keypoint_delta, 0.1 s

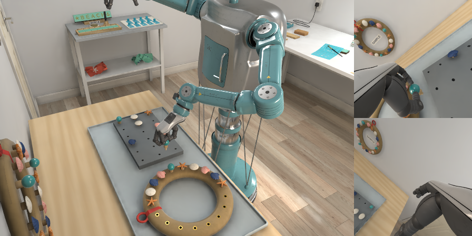R -225 285 1232, 0 100 0, -89 0 -45, 96, tips 15 -12 123, 21 106 124, 4 106 125. L -44 715 850, -2 100 -1, 77 2 64, 11, tips 18 -28 107, 18 -64 108, 7 -45 63. Base. Camera 820, 0 57 82, 100 0 0

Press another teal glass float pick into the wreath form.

R500500500 L539500461493499495511501509t501494497i501507497m500500500
